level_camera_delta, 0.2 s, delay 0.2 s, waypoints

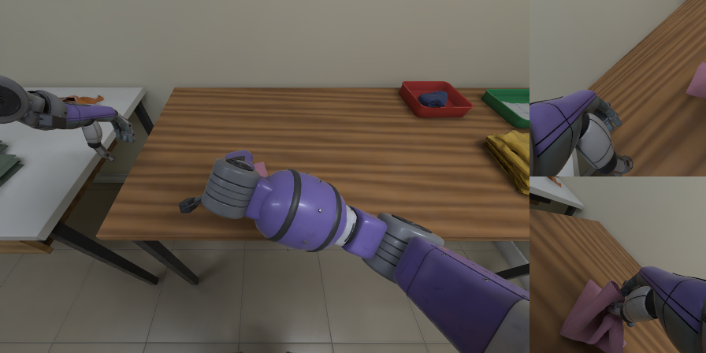R -57 414 307, 12 97 19, -16 -17 97, 0, tips 24 55 121, 22 68 125, 7 46 123, -12 50 119. L -348 343 362, 0 100 0, -22 0 -97, 50, tips 15 -15 124, 21 -79 125, 4 -80 126, -13 -80 121. Base. Head 0 52. Camera 506, 0 78 62, 100 0 0

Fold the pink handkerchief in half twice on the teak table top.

R504496508493478517500t497532478i498477492m498494496r500500500 L500501500500500500501t500500500i500500500m500500500r500500500 B500500500 E500500
